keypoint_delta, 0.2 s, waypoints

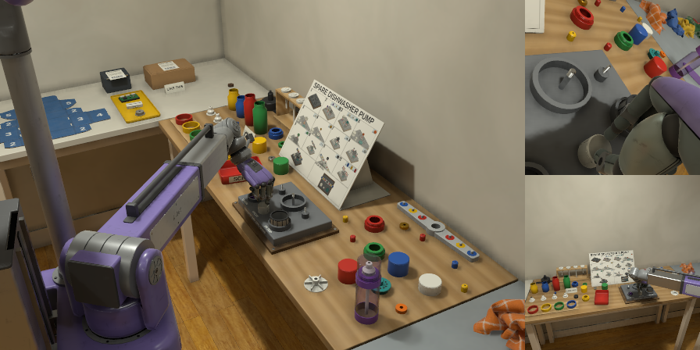R -41 933 1469, 0 100 0, 80 1 -60, 0, tips 15 34 122, 16 61 122, 6 35 82, -8 30 74, -18 31 66. Base. Camera 1856, -2 50 87, 100 5 0

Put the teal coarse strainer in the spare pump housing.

R500496501491501506509501492t500492500i499508501m500502504r500501503l500501502 B500500500
